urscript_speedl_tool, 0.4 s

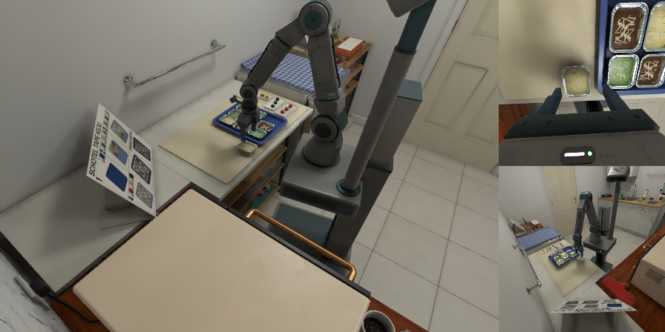R 22 774 1031, 1 100 2, 54 -2 84, 79. Base. Camera 872, 2 69 73, 100 -3 0

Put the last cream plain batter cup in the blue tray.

speedl(in_tool([-0.005, -0.029, 0.002, 0.03, -0.01, -0.01]), a=5)
rq_move(72)
set_base([0.000, 0.000, 0.000])
